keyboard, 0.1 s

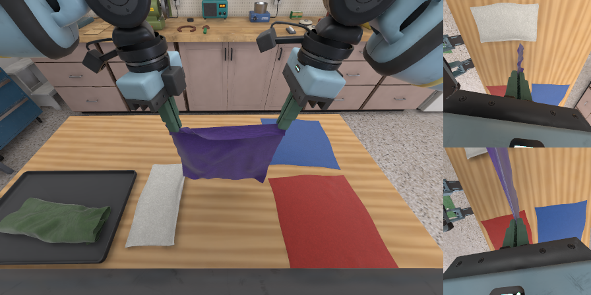R 129 229 273, -15 99 0, 0 0 100, 3. L -98 232 268, 10 99 -1, 28 -2 96, 3. Base. Head 0 49. Camera 1357, 0 75 66, 100 0 0

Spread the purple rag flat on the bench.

R> z3 L> z3
